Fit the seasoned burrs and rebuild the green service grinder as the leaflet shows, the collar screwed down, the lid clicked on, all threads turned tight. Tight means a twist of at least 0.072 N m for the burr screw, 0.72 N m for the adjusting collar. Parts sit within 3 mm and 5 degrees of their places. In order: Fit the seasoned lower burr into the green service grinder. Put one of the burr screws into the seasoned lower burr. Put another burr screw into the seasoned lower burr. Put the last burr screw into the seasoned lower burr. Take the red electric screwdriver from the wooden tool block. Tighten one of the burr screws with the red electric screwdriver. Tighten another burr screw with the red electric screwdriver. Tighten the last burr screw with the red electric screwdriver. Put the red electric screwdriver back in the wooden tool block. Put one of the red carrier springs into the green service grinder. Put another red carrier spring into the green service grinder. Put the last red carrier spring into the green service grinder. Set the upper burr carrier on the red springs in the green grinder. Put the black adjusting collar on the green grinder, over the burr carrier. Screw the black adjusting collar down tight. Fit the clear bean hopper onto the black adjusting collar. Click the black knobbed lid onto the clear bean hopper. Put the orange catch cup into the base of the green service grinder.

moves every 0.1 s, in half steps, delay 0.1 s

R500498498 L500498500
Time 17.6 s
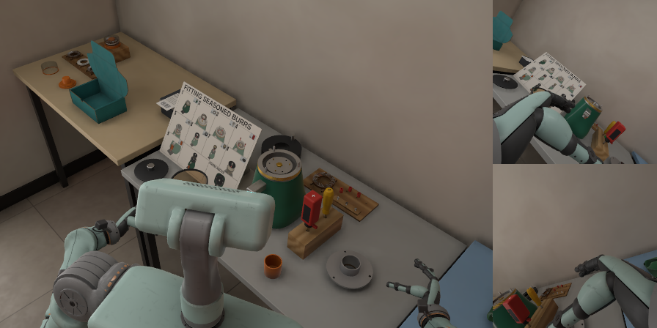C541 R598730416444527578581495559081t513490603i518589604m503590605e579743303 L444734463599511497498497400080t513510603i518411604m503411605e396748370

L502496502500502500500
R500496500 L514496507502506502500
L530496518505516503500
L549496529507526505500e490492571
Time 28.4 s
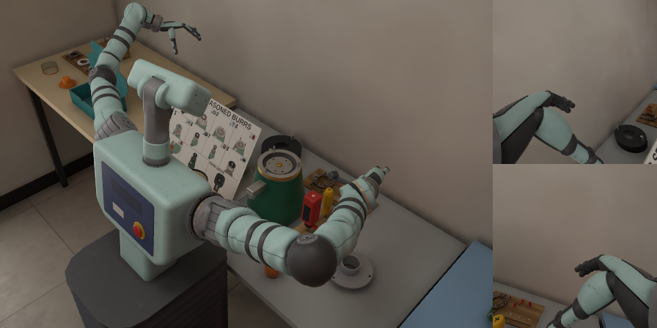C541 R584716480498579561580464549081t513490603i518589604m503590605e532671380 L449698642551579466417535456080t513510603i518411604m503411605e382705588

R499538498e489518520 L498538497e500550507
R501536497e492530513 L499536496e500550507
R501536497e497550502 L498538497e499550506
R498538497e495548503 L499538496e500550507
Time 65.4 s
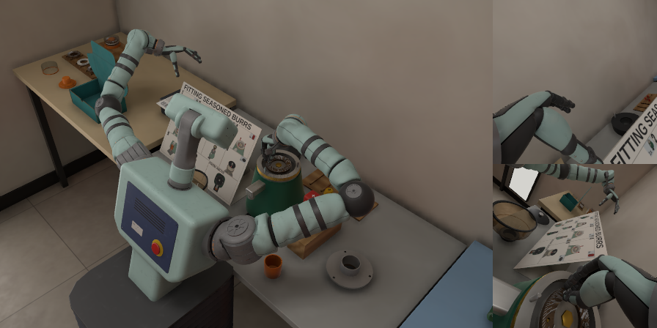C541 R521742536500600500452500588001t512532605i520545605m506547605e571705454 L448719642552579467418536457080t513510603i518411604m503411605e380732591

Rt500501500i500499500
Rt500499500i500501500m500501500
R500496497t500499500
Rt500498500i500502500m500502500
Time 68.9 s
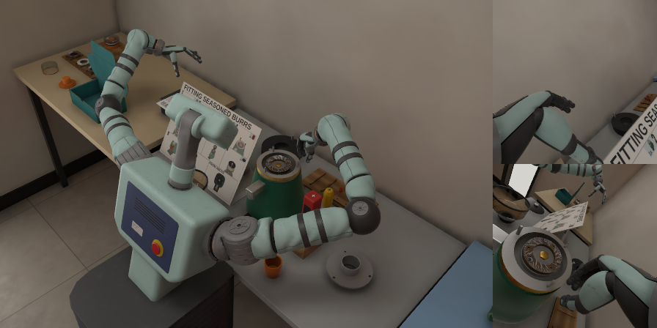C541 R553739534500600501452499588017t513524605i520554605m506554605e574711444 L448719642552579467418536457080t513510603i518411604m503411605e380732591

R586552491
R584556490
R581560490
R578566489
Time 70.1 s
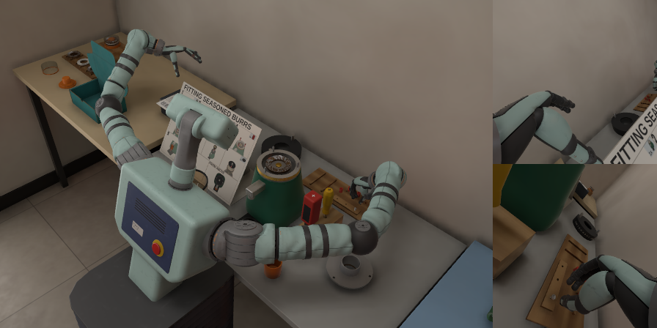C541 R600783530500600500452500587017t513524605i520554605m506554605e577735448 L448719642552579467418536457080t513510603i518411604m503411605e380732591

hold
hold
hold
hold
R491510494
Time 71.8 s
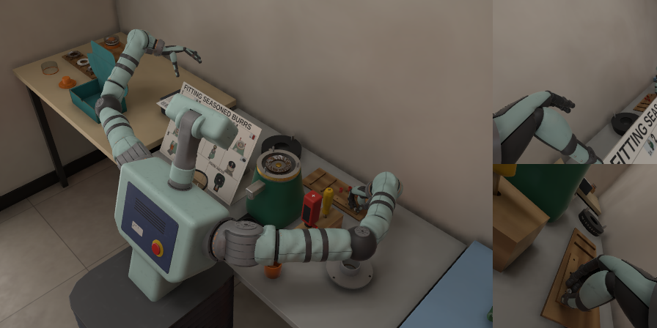C541 R598790529500600500452500588009t513528605i520550606m505549606e577738446 L448719641552579467418536457080t513510603i518411604m503411605e381732591

Rt500507500i500494500m500494500
Rt500505498i500498499m500499499
Rt500507497i500498498m500499498
hold
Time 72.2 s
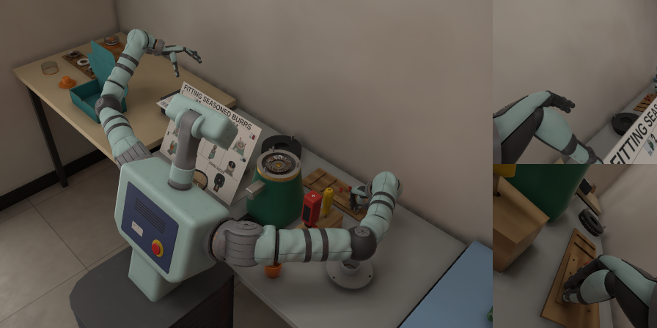C541 R598790529500600500452500588002t513531606i520545606m505545606e577738446 L448719641552579467418536457080t513510603i518411604m503411605e381732591

Rt501506498m500498499
R499490498
R499484498
R498480497
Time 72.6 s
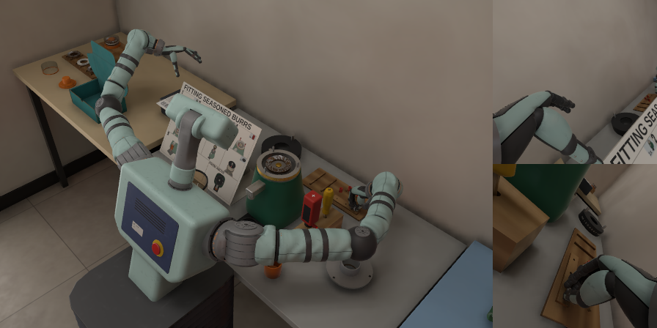C541 R598789529500600500452500588001t513533605i521546605m505546605e577738446 L448719642552579467418536457080t513510603i518411604m503411605e380732591

R497478495
R488466494
R477450492
R458432485
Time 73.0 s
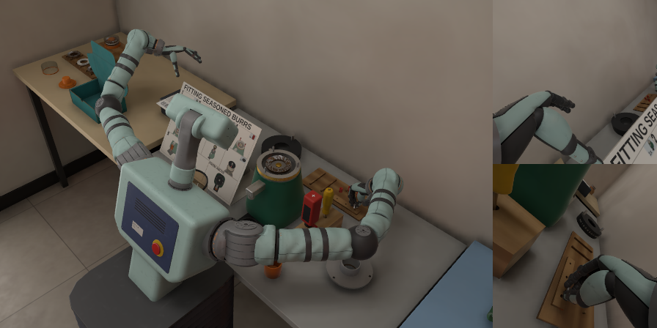C541 R596784529500600500452500588001t513533605i521546605m505546605e578734443 L448719642552579467417536457080t513510603i518411604m503411605e380732591

R441420482e497454468
R433418481501500502500e495452469
R427420480
R424422482
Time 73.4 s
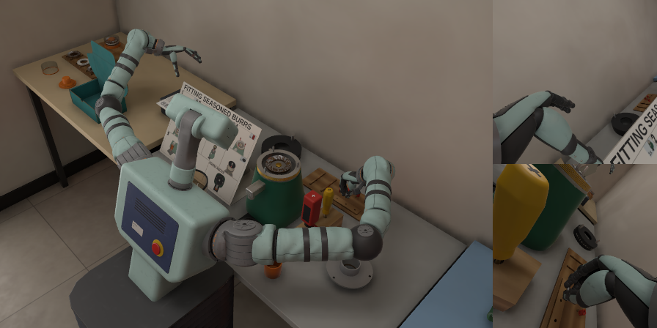C541 R585769526501600500452500588001t513533605i521546605m505546605e577726437 L448719641552579467418536457080t513510603i518411604m503411605e380732591

R424422485
R419422486
R418426487
R415430491
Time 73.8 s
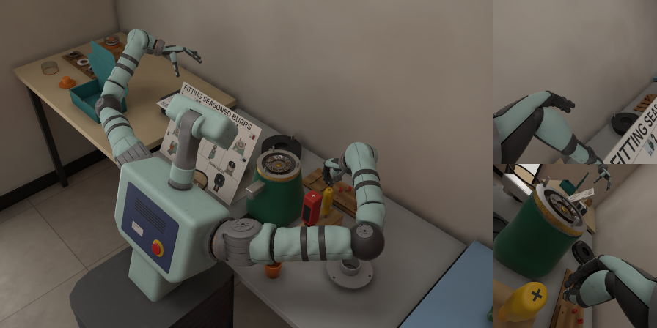C541 R566751522501600500452500588001t513533605i521546605m505546605e574716430 L448719641552579467417536457080t513510603i518411604m503411605e381732591

R413432495
R410436497
R406444502e492462523
R412462510e493466532
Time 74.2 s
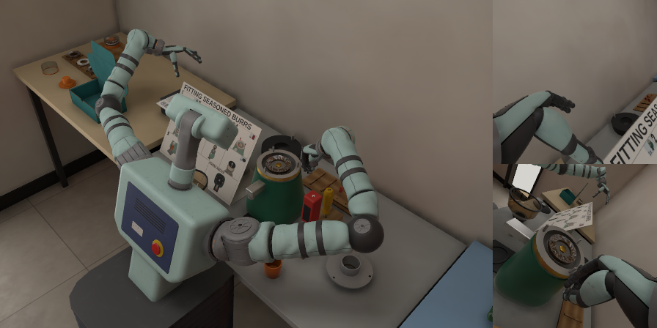C541 R547737522501600500452500588001t513533605i521546605m505546605e572708433 L448719641552579467417536457080t513510603i518411604m503411605e381732591

R423480515e499484540
R446504513e501496536
R470520509
R487516502
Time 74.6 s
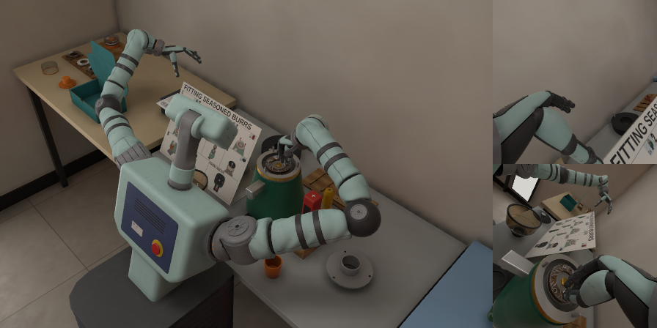C541 R533734525500600500452500588001t513533605i521546605m505546605e572706439 L448719642552579467418536457080t513510603i518411604m503411605e381732591

hold
hold
hold
R500508500
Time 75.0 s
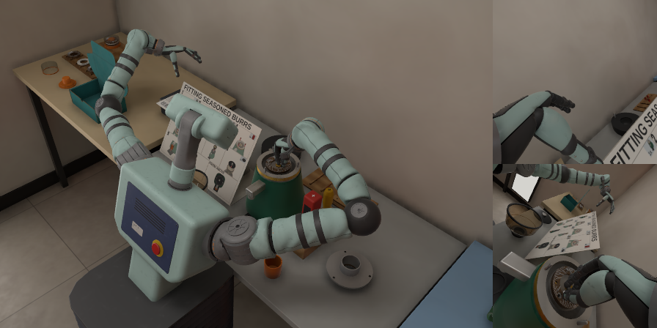C541 R531737526500600500452500588001t513533605i521546605m505546605e572706440 L448719641552579467418536457080t513510603i518411604m503411605e381732591

R501518502
R500516500
R500512497
R500508497
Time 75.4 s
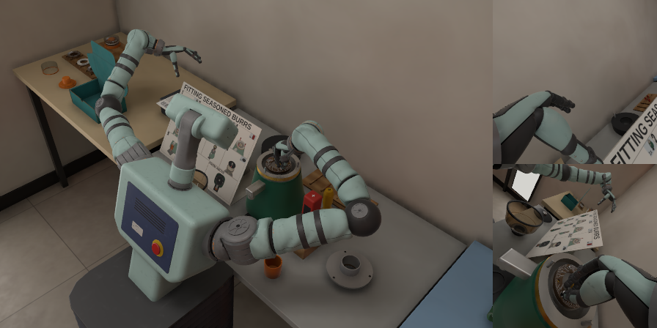C541 R531741526500600500452500588001t513533605i521546605m505546605e573708440 L448719642552579467418536457080t513510603i518411604m503411605e381732591

R500506497
Rt502504499i499497499
hold
hold
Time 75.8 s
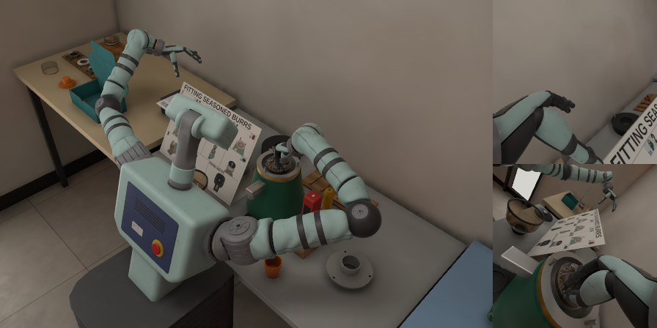C541 R531742526500600500452500588001t514533605i521546605m505546605e573708440 L448719642552579467418536457080t513510603i518411604m503411605e381732591

Rt500502499i499498499m500499499
Rt499500500i501500500m500501500
Rt499499500i500501500
Rt500499500i500502500m500502500
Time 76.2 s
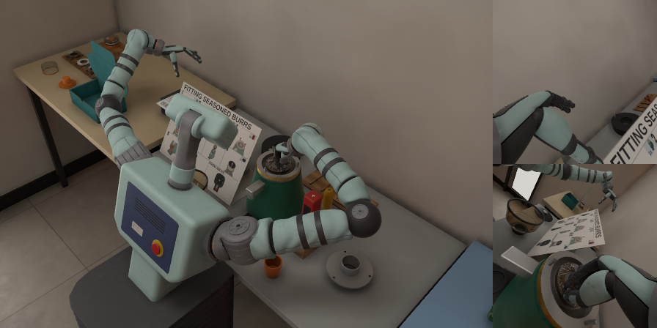C541 R531742526500600500452500588003t513531605i521547605m505547605e573708440 L448719642552579467418536457080t513510603i518411604m503411605e381732591

Rt500498500i500503500m500503500
Rt500497500i500503500m500503500
Rt500494500i500506500m500506500
hold
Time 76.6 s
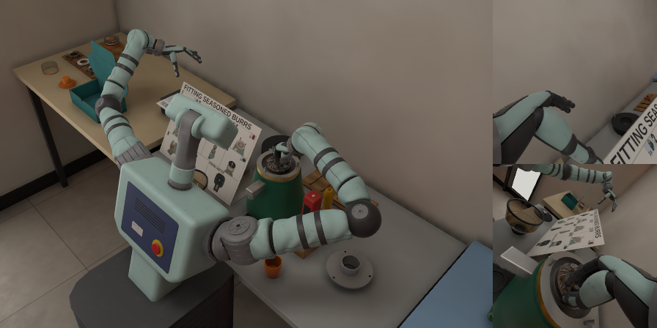C541 R531742526500600500452500588008t513529605i521550605m505549605e573708440 L448719641552579467418536457080t513510603i518411604m503411605e381732591

Ri499503500
hold
hold
hold
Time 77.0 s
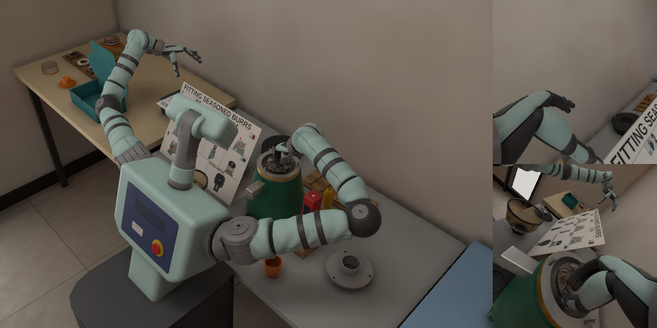C541 R531742526500600500452500588016t513525605i520554605m505554605e573708440 L448719642552579467418536457080t513510603i518411604m503411605e381732591

hold
hold
hold
hold
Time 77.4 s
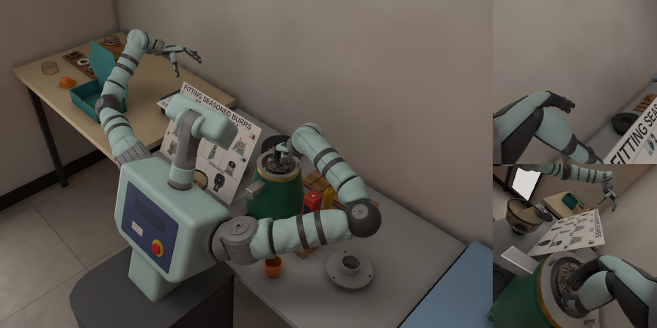C541 R531742526500600500452500588017t513525605i520554605m505554605e573708440 L448719642552579467418536457080t513510603i518411604m503411605e381732591

R499496498
R499494498
R499488496
R499480496
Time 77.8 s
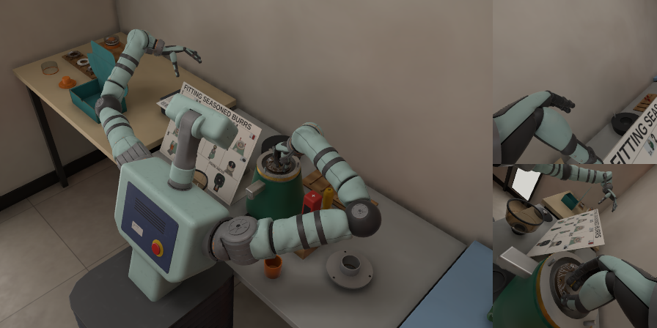C541 R531741526500600500452500588017t513525605i520554605m505554605e573708440 L448719642552579467418536457080t513510603i518411604m503411605e381732591

R500474497
R500470497
R499476496
R498486497
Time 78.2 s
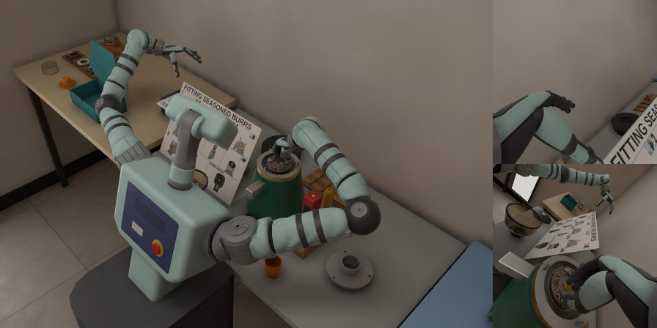C541 R531736526500600500452500588017t513525605i520554605m505554605e572706440 L448719642552579467418536457080t513510603i518411604m503411605e381732591

hold
R500498497
hold
hold
R501496519
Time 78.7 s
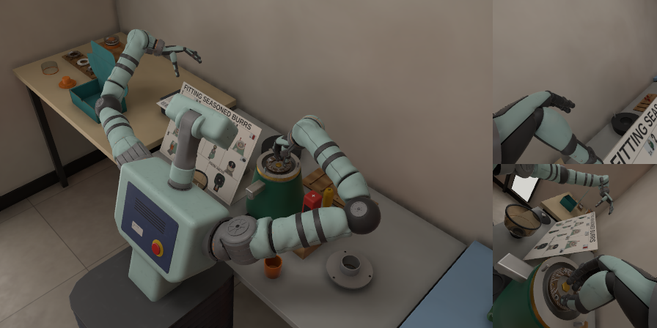C541 R531735526500600500452500588017t513525605i520554605m505554605e572706440 L448719642552579467418536457080t513510603i518411604m503411605e381732591

R503494539
R503494549
R501494550
R503494549
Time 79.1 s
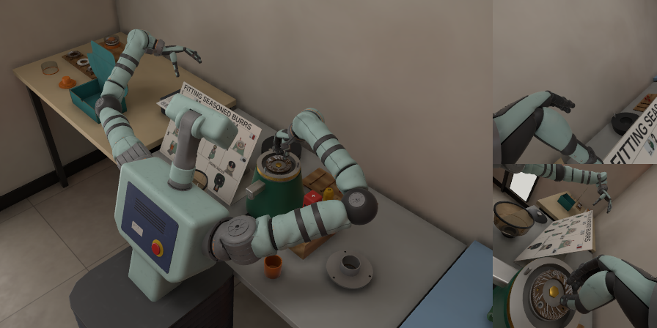C541 R532735535500600500452500587017t513525605i520554605m505554605e572706448 L448719642552579467418536457080t513510603i518411604m503411605e381732591

R503494547
R501494540
R501494533
R501496519
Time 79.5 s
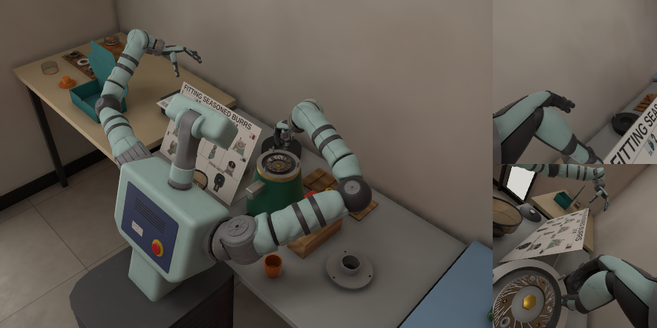C541 R532734547500600500451500587017t513525605i520554605m505554605e570706460 L448719642552579467418536457080t513510603i518411604m503411605e380732591

hold
hold
hold
R520504498500502500500
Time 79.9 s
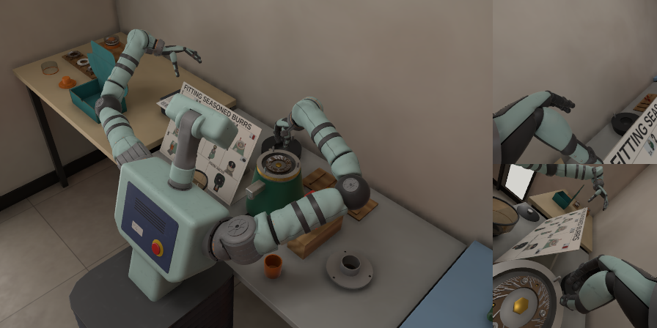C541 R533734547500600500452500588017t513525605i520554605m505554605e570706461 L448719641552579467418536457080t513510603i518411604m503411605e380732591

R543514502500504500500
R563528502500506500500
R577540498500506500500
R583544493502504499500e513532481
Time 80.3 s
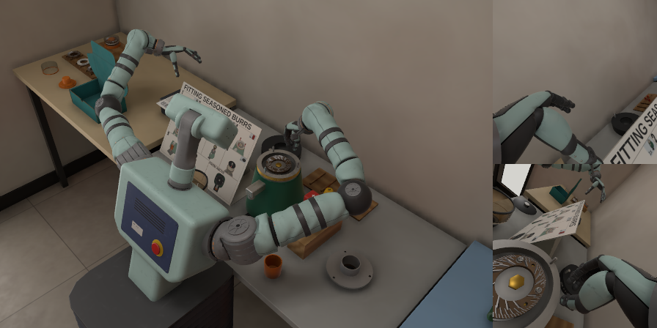C541 R543739548500600500455500589017t513525605i520554605m505554605e572709459 L448719642552579467418536457080t513510603i518411604m503411605e381732591

R582546492502504499500
R582544489500506500500
R584542488
R583542486500504497500
